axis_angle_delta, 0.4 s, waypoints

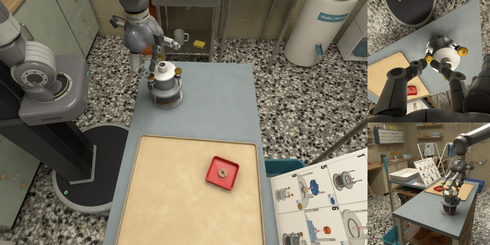R 428 -66 1054, 0 0 -100, 64 77 0, 6, tips 0 -16 176, 30 125 156, 0 14 178, -30 125 157. Camera 476 -603 1563, 6 53 -85, 99 -14 -2

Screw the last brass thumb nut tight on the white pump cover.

position: 0.0 0.0 -0.5; rotation: 0.00 0.00 1.00 45.1; thumb: 0.0 0.0 0.0; index: 0.0 0.0 0.0; middle: 0.0 0.0 0.0; ring: 0.0 0.1 0.0
